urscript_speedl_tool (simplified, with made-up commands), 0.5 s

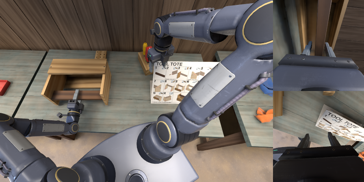R 108 510 427, 0 100 -1, 89 0 46, 66. L -370 731 392, 0 0 100, 0 -100 0, 44. Base. Head -27 61. Camera 826, 0 87 49, 100 0 0

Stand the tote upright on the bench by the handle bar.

right: speedl(in_tool([0.000, 0.000, 0.000, 0.00, 0.00, 0.00]), a=5)
right: rq_move(102)
left: speedl(in_tool([-0.001, -0.001, 0.003, 0.00, 0.00, 0.00]), a=5)
left: rq_move(245)
set_base([0.000, 0.000, 0.000])
set_head([0.00, 0.00])
